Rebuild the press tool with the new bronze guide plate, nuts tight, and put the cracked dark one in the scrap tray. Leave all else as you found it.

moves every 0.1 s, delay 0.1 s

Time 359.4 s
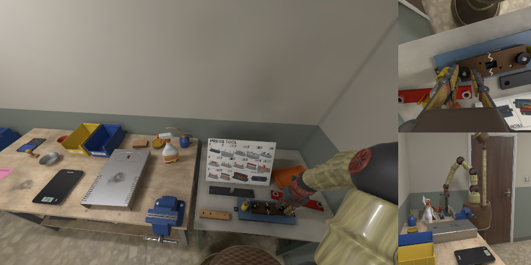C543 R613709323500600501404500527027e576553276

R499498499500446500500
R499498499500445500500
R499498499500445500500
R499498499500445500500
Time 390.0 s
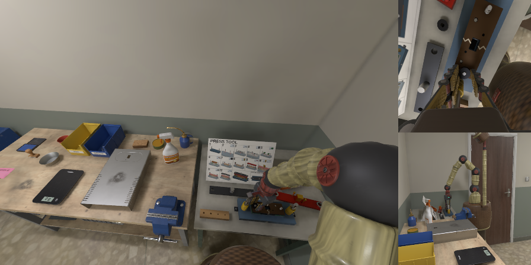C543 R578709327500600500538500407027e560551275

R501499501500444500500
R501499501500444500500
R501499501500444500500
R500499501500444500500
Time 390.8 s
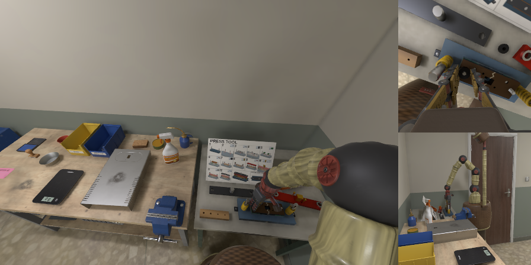C543 R578709327500600500590500544027e560551275

R500499500500445500500
R500500500500445500500
R499500499500445500500
R500500499500444500500
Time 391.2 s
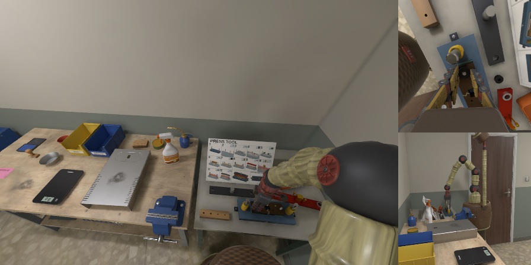C543 R579709327500600500529500596027e560551275

R500500499500444500500
R500500499500448500514
R501499499500467500506
R501498499500486500500
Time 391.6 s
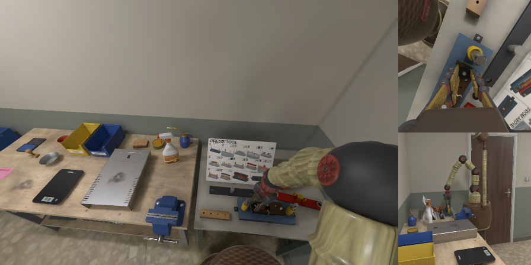C543 R579709327500600501454500589027e560551275

R501498499500496500500
R501498499500503500500
R501499498500523500500
R501499498500542500500
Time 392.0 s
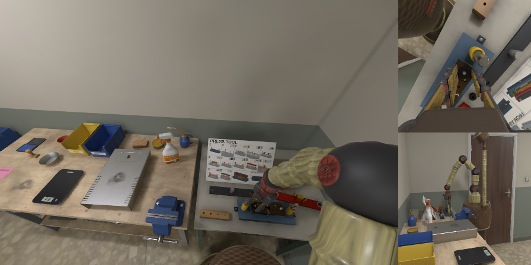C543 R579709327500600500454500589033e560551274

R500498499500552500500
R500498499500554500500
R500499499500554500500
R500499499500554500500
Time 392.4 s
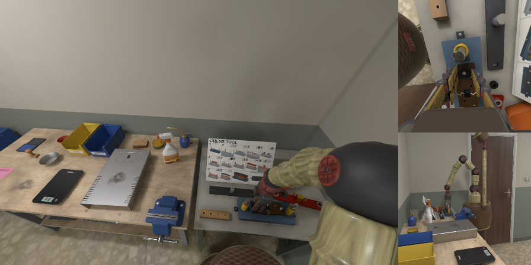C543 R579709327500600500528500596033e560551274

R500499499500554500500
R500499499500554500500
R500499499500554500500
R500498499501553500500
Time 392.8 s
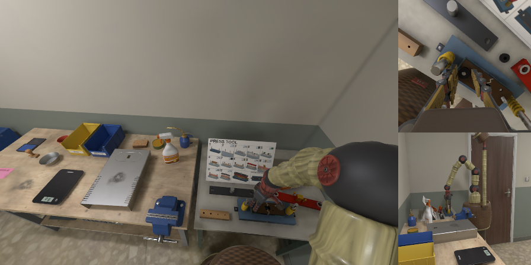C543 R579709327500600500588500547033e560551274

R500498499501553500500
R500498499500554500500
R501499499500554500500
R501499499500554500500
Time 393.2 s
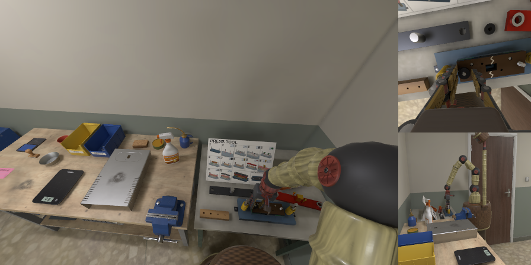C543 R579708327500600500595500469033e560551274

R500499499500554500500
R500498499500554500500
R500499499501553500500
R500499499501553500500
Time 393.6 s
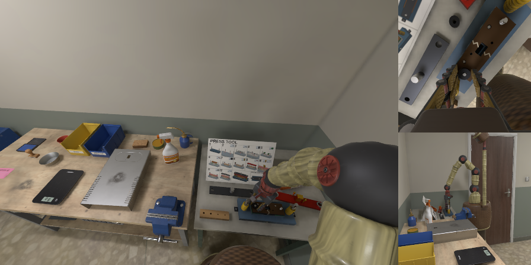C543 R579709327501600500544500410033e560551274

R500499498500554501500
R500498499500554501500
R500498499500554500500
R500499499500554500500
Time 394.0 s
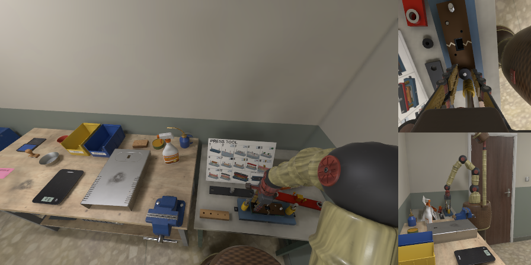C543 R579709327500600500466500406033e560551274

R500499499501554500500
R500499499501554500500
R500498499500553500500
R500498499500550500483
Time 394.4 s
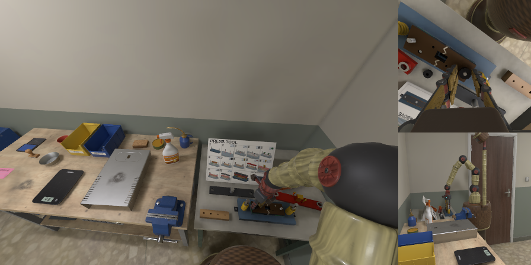C543 R579709327500600501409500459033e560551274

R500499500500533500500
R499499499500514500500
hold
hold
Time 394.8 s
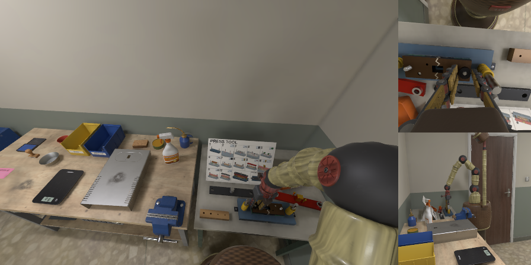C543 R578709327500600500400500498031e560551274

R501499499500500500500
hold
hold
hold
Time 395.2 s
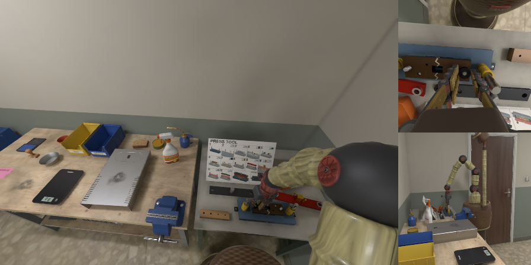C543 R578709327500600500400500498028e560551274

R500499499500477500500
R500499499500455500500
R501498500500446500500
R500499500500445500500
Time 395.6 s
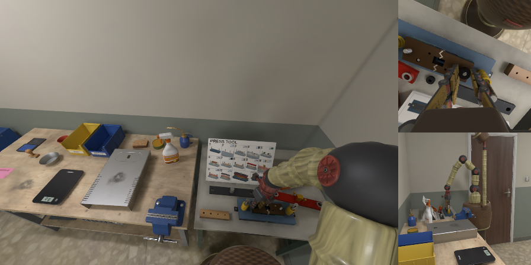C543 R578709327500600500410500457027e560551274

R500499500500445500500
R500499500501445500500
R500499500501445500500
R500499500500445500500
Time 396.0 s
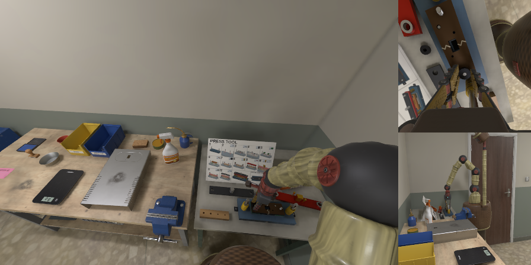C543 R578709327500600500469500405027e560551274

R500499500500444500500
R500499500500444500500
R500499499500445500500
R500499499500445500500
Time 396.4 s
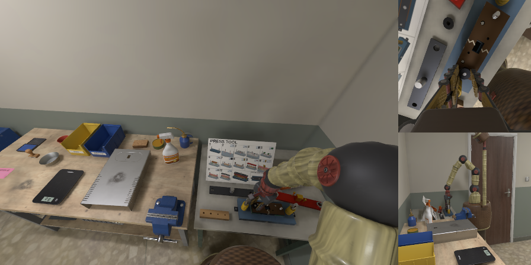C543 R578709327500600501549500413027e560551274

R500499499500445500500
R500499499500445500500
R500499499500445500500
R500499499500445500500
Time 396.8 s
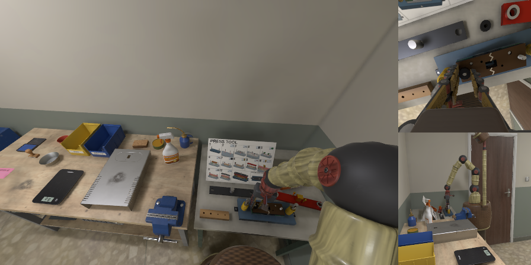C543 R578709327500600501597500476027e560551274

R500499499500445500500
R501499499500445500500
R501499499500445499500
R501499499500445499500
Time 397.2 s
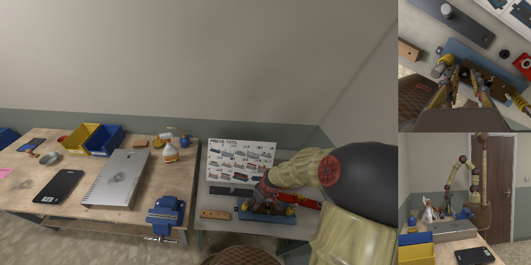C543 R578708327500600501584500555027e560551274

R501499499500445500500
R501499499500444500500
R501499499500444499500
R501499499500445500500
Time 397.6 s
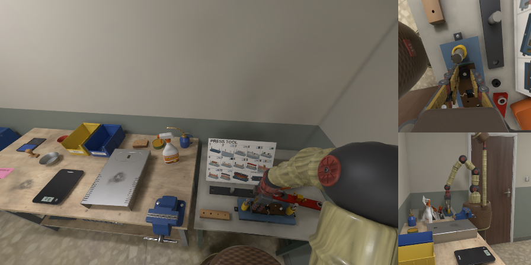C543 R578708327500600500517500599027e560550274

R501500500500445500500
R502499500500448500515
R502499500500466500507
R502499500500486499500
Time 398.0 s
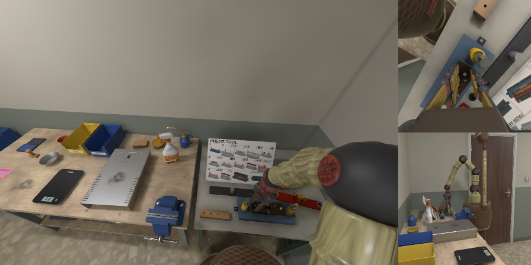C543 R578708327500600500444500583027e561550275

R502498500501496499500
R502498500501503500500
R502499500500523500500
R501499499500543500500
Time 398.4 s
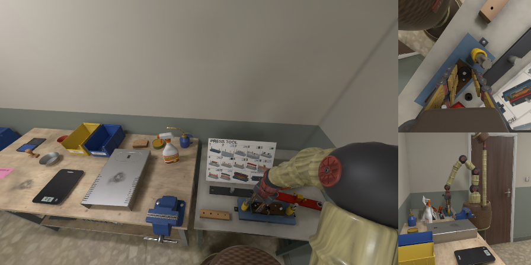C543 R579708327500600501443499582034e560550274

R500498499500552500500
R500498498500554500500
R500499498500554500500
R500499499500554500500
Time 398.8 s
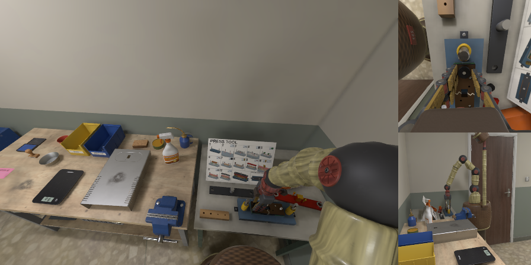C543 R579708327500600500516500599034e560550274

R500499499500554500500
R500499499500553500500
R500499499500553500500
R501498499500554500500
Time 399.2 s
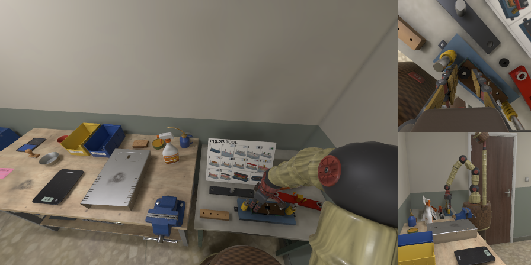C543 R579708327500600500582500557034e560550274

R501498499500554500500
R500499499501554500500
R500499499501554500500
R500498499500554500500
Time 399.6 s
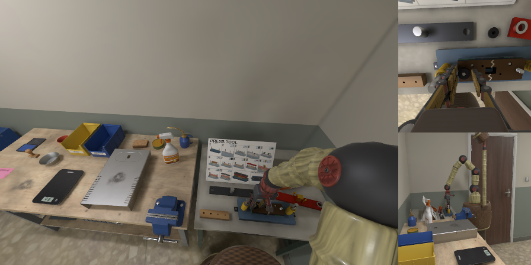C543 R579708327500600501598500481034e560550274

R500498499500554500500
R500499499500553500500
R500499499500553501500
R500499499500554500500
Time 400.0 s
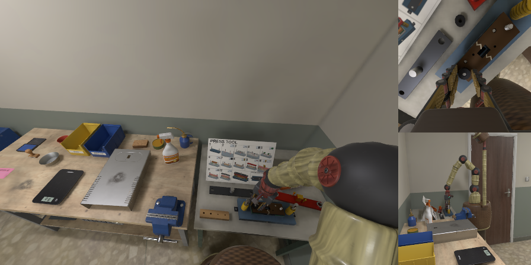C543 R579708327500600500555500416034e560550274

R500499499500554500500
R500499499501554500500
R501498499501554500500
R500498499500554500500
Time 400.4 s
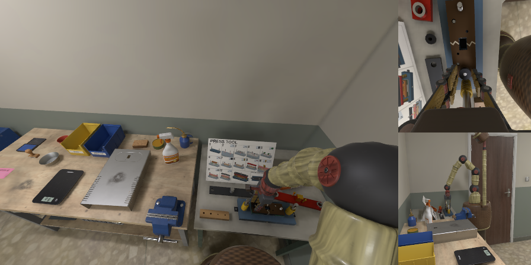C543 R579708327500600500478501403034e560551274

R500498499500554500500
R500499499500553500500
R500499499501553500500
R500499499501550500482
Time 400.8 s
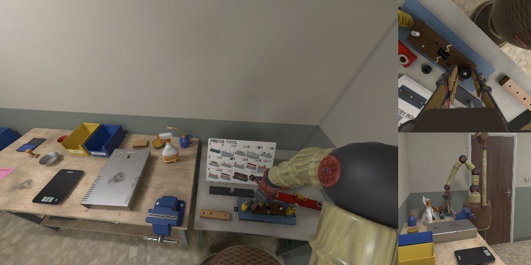C543 R579708327500600500415500448034e560550274

R500499499500533500500
R499499499500514500500
R499498499500504500500
hold
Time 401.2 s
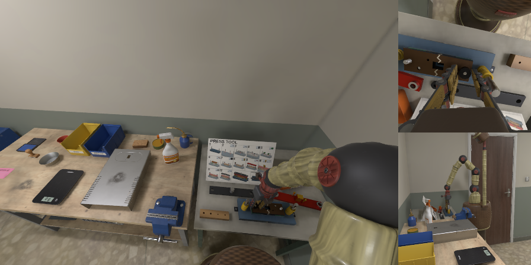C543 R578708327500600500401500486032e560551274

hold
hold
hold
hold
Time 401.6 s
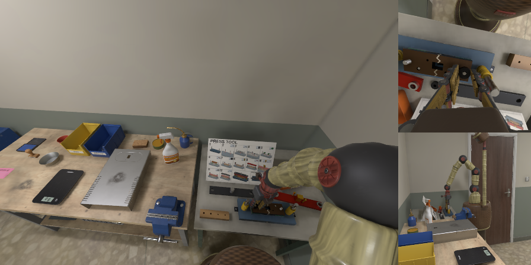C543 R578708327500600500401500487027e560550274

R501499499500477500500
R501499499500454500500
R501499499500445500500
R501499499500445500500
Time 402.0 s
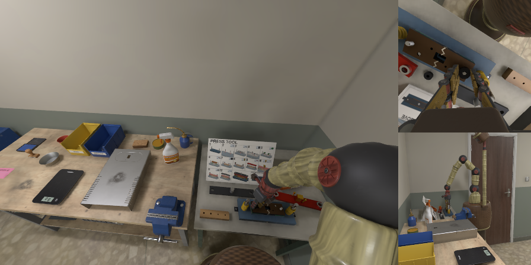C543 R578708327500600500415500447026e560550274

R501499499500444500500
R501499499500444500500
R501499500500444500500
R501499500500444500500
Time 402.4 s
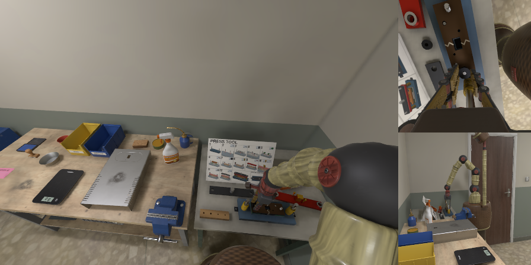C543 R578708327500600500481500402026e560550274

R501499500500444500500
R501499500500444500500
R501499500500444500500
R501499500500444500500
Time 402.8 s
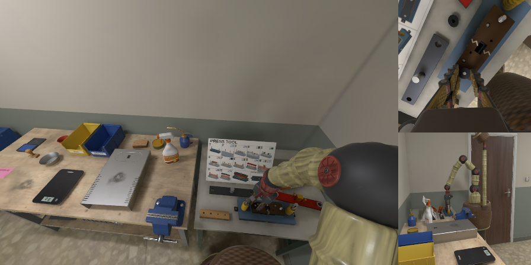C543 R578708327500600500559500419026e560550274

R501499500500444500500
R501499500500445500500
R501499500501445500500
R500499500501444500500
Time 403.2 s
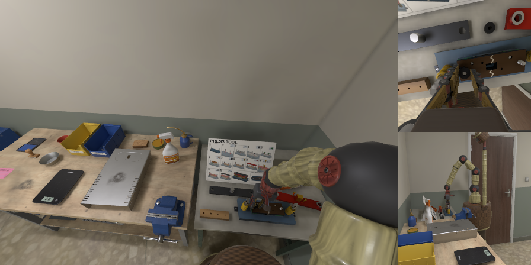C543 R578708327500600500599500487026e560550274

R500499500500444500500
R500499500500444500500
R500499500500444500500
R500499500500444500500
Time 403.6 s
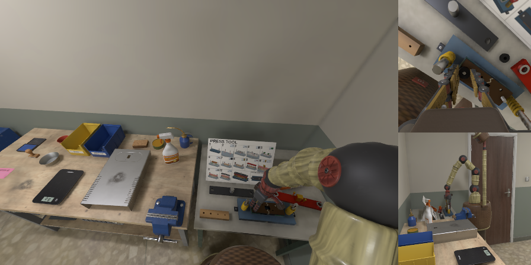C543 R578708327500600500577500564026e560550274

R500499500500444500500
R500500500500444500500
R500500500500445500500
R500500499500445500500
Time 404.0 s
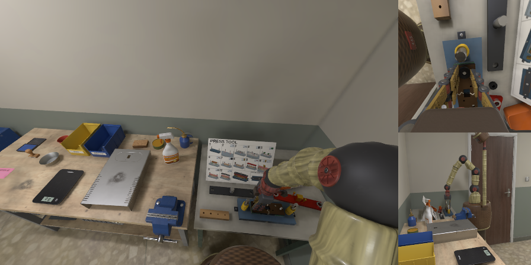C543 R578708327500600500505500600026e560550274

R500500499500445500500
R500500499500448500515
R501499499500466500507
R501499499500485500500
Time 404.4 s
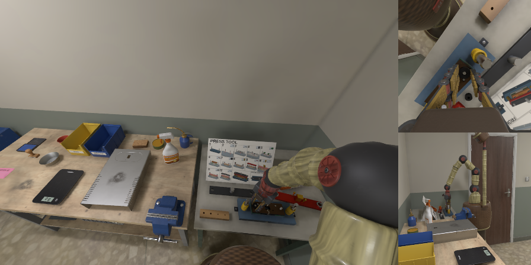C543 R578708327500600500435500576026e560550274

hold
R501499499500503500500
R501499499500522500500
R501499499500542500500
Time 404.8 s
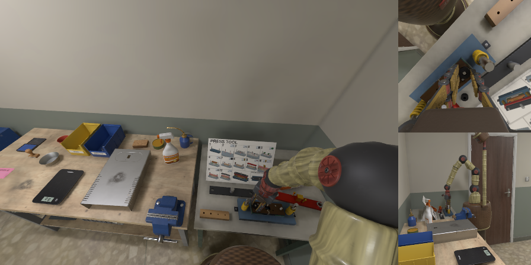C543 R579708327500600500434500575026e560550274

R501499499500552500500
R500499498500554500500
R500498499500554499500
R500498499500554499500
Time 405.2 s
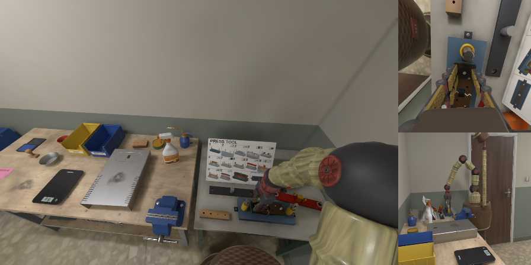C543 R579708327500600500504500600034e560550274

R500498499501554500500
R500499499501554500500
R501499499500554500500
R501499499500554500500
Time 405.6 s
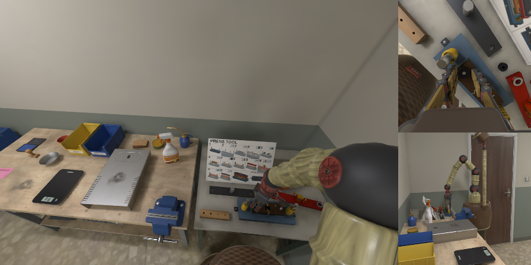C543 R579708327501600501575499567034e560550273

R500499499500554500500
R500499499500554501500
R500498499501553501500
R500498499500553500500
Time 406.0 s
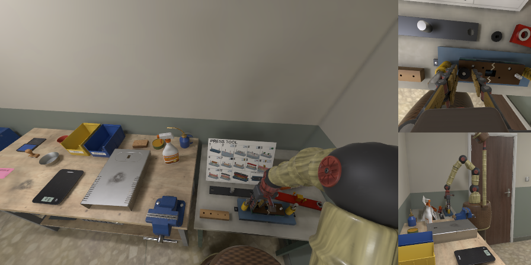C543 R579708327500600500600500493034e560550274

R500499499500554500500
R500499499500554500500
R500499499500554500500
R500498499500554500500
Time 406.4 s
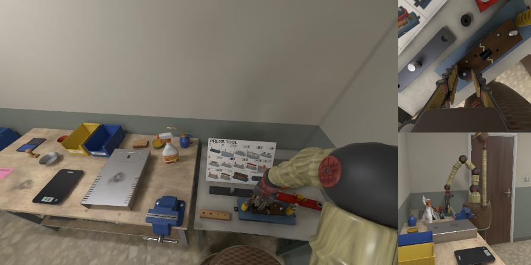C543 R579708327500600500564500423034e560550274

R500498499500554500500
R500498499501554500500
R500499499501554500500
R500499498500553500500
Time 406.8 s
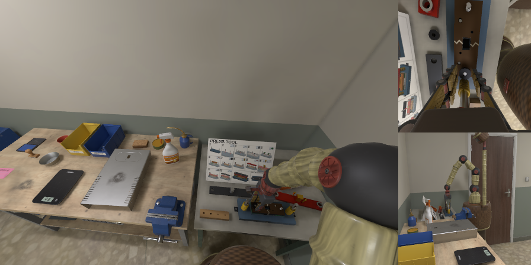C543 R579708327500600501489501401034e560550273

R501499499500553500500
R501499500500554500500
R500499499500554500500
R500498499501550500482
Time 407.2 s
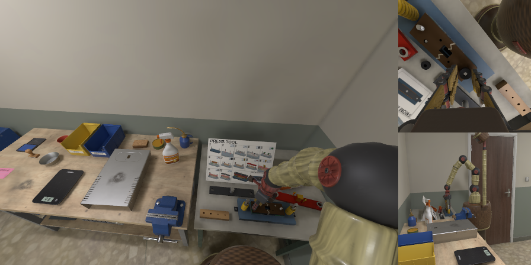C543 R579708327500600500421500438034e560550274

R499498499501533500500
R499499499500514500500
R499499499500504500500
hold
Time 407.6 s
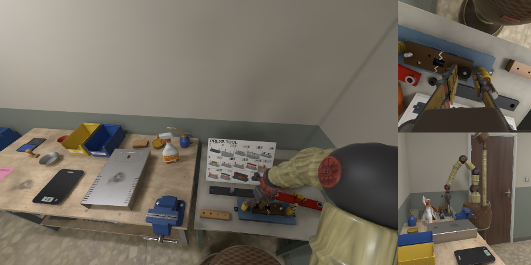C543 R578708327500600500403500475033e560550274

hold
hold
hold
hold
